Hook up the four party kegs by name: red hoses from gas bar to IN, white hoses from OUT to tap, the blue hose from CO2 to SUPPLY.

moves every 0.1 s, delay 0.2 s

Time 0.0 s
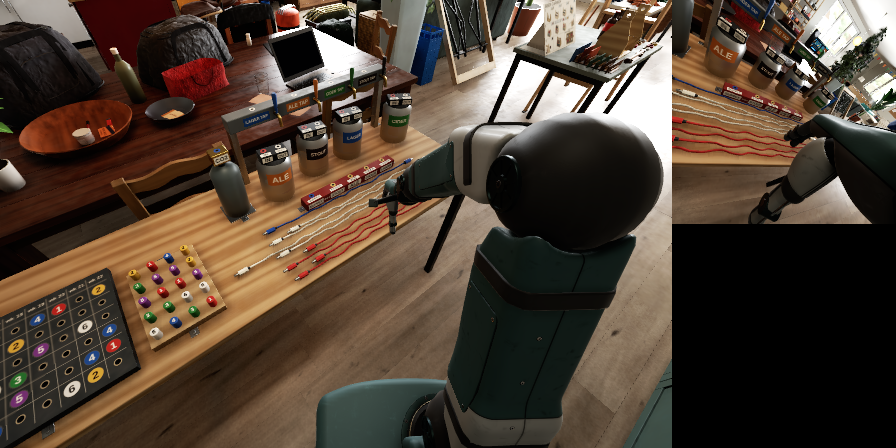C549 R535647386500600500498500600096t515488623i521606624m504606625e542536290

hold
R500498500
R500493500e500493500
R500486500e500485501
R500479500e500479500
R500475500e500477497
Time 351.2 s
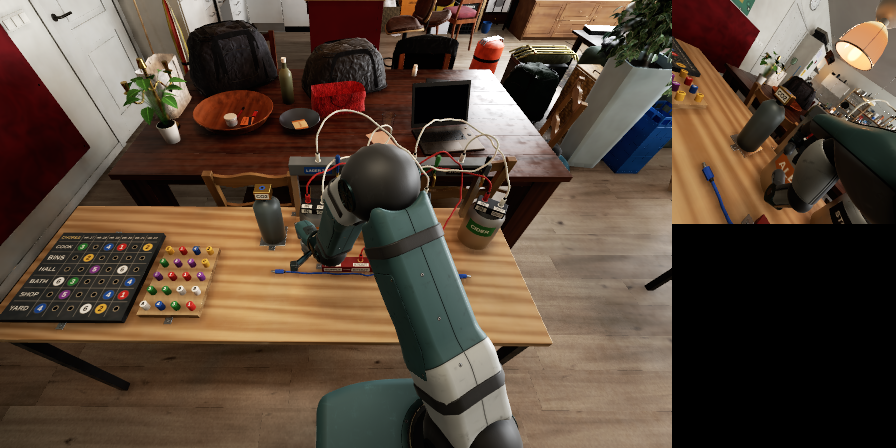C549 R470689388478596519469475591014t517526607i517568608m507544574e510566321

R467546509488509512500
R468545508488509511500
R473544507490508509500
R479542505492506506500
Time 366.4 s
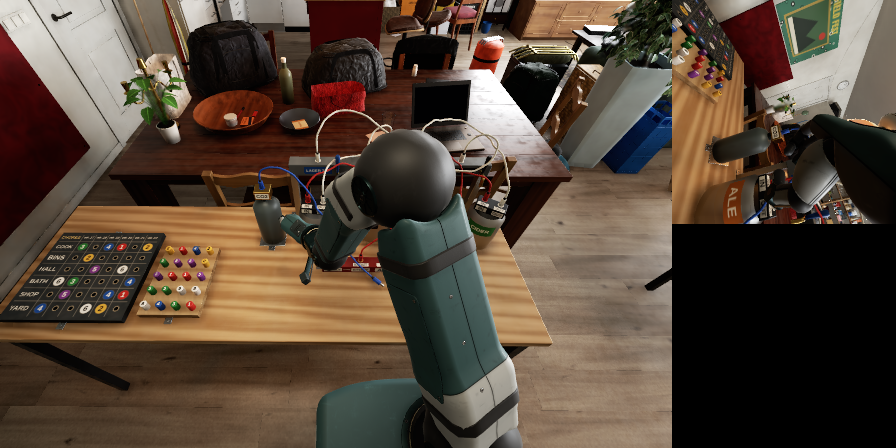C549 R478666381501585553430462560014t517526606i517568608m506544574e517549307

R534528502492514510500
R534528503492514510500
R534528503493515510500
R534527503493515510500
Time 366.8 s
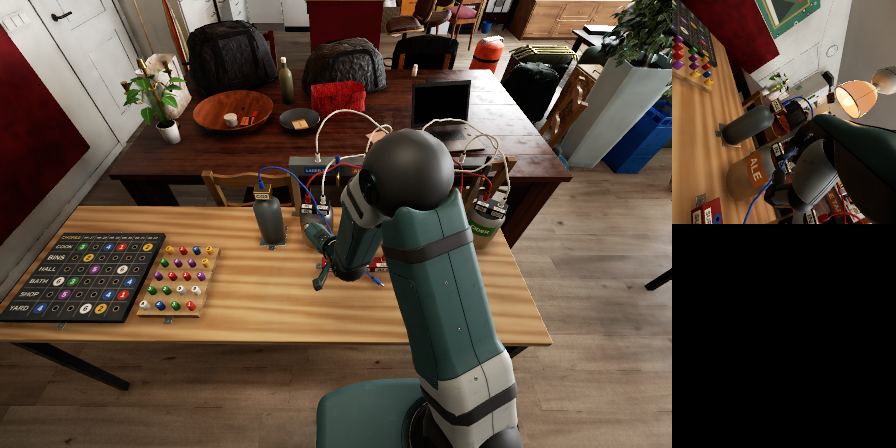C549 R490676381498590544447462575014t517526606i517568608m506544574e519555314

R534527502494515510500
R533527502494515511500
R533528502494515511500
R533528502495515510500
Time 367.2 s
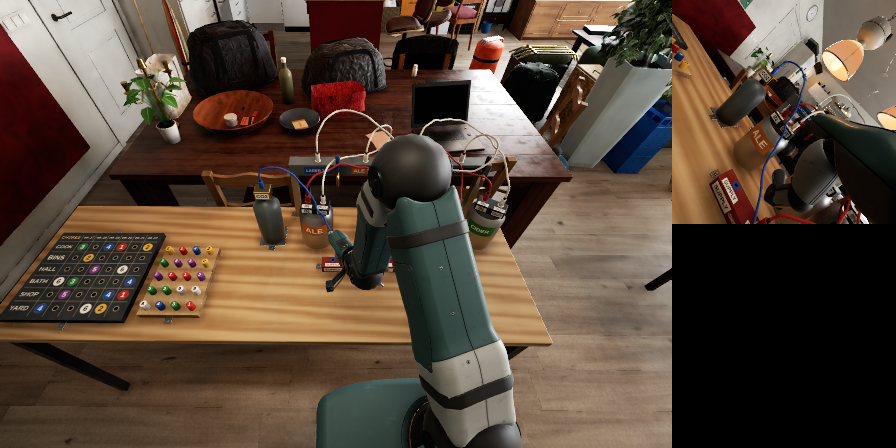C549 R503688381492593537470463588014t517526606i517568608m506544574e524563323

R534527502495515510500
R533527502495515510500
R533527502496516511500
R533527501496516511500
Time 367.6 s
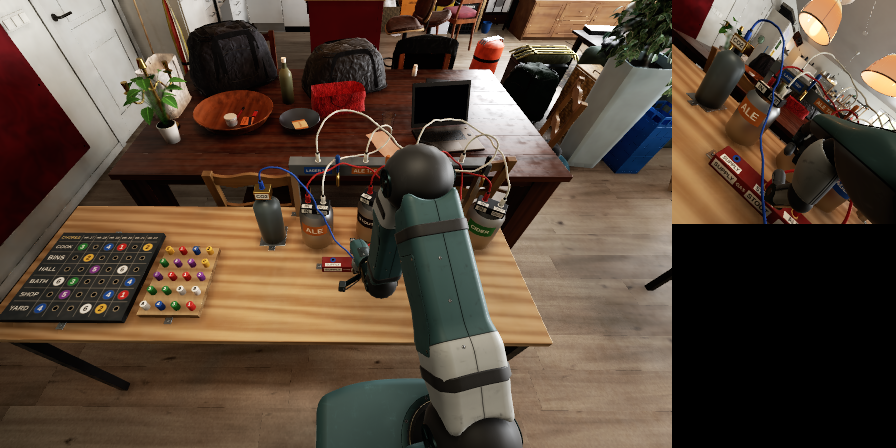C549 R516700382485594532496467594014t517526606i517568608m506544574e530572331

R532527501496515510500
R530529501497514509500
R526533501498512508500
R520535500498510506500
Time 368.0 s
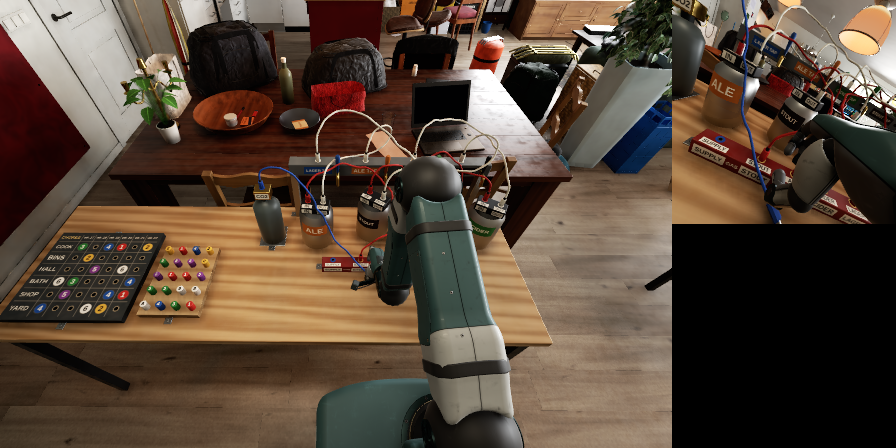C549 R528711383478593531521474594014t517526606i517568608m506544574e537583338

R514535500499506504500
R508529500500503502500
R504522500
R501514500
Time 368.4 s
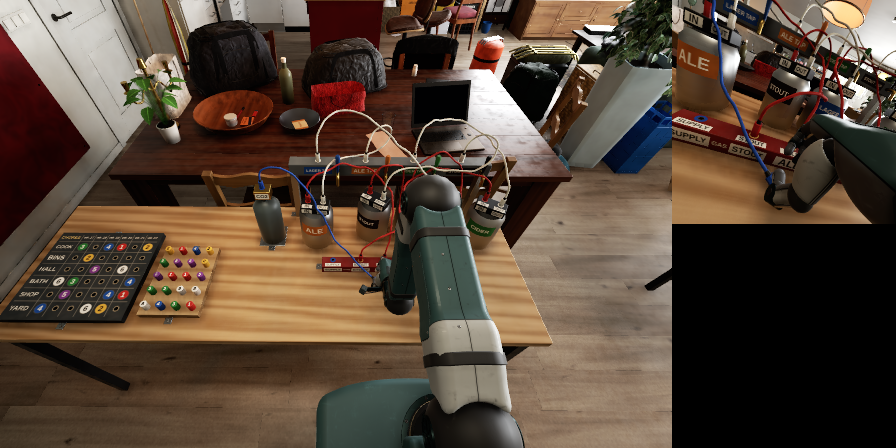C549 R534725383475591532532477592014t517526606i517568608m506544574e541596343

R501507500500500500500
hold
hold
R500500500
